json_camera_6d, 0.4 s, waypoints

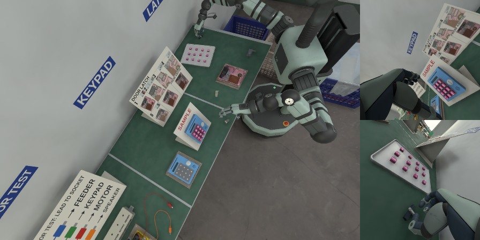R 158 -672 1399, 18 36 91, -69 71 -14, 9, tips 14 24 90, 15 55 91, 5 37 62, -9 34 56. L 248 -20 895, -31 52 79, 95 24 21, 81, tips 13 10 103, 18 -89 104, 3 -89 105, -11 -90 102. Base. Camera 1093, -19 -36 -91
{"right": {"position": [0.158, -0.672, 1.399], "rotation": [0.698, 0.608, -0.379, -0.693, 0.707, -0.142], "gripper": 0.009, "thumb": [0.014, 0.024, 0.090], "index": [0.015, 0.055, 0.091], "middle": [0.005, 0.037, 0.062], "ring": [-0.009, 0.034, 0.056]}, "left": {"position": [0.248, -0.020, 0.895], "rotation": [0.080, -0.818, 0.569, 0.947, 0.241, 0.214], "gripper": 0.081, "thumb": [0.013, 0.010, 0.103], "index": [0.018, -0.089, 0.104], "middle": [0.003, -0.089, 0.105], "ring": [-0.011, -0.090, 0.102]}, "base": [0.000, 0.000, 0.000]}

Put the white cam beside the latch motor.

{"right": {"position": [0.162, -0.660, 1.418], "rotation": [0.698, 0.608, -0.378, -0.693, 0.707, -0.142], "gripper": 0.009, "thumb": [0.014, 0.024, 0.090], "index": [0.014, 0.054, 0.091], "middle": [0.005, 0.037, 0.062], "ring": [-0.009, 0.034, 0.056]}, "left": {"position": [0.248, -0.020, 0.895], "rotation": [0.080, -0.819, 0.569, 0.947, 0.241, 0.214], "gripper": 0.081, "thumb": [0.013, 0.010, 0.103], "index": [0.018, -0.089, 0.104], "middle": [0.003, -0.089, 0.105], "ring": [-0.011, -0.090, 0.102]}, "base": [0.000, 0.000, 0.000]}
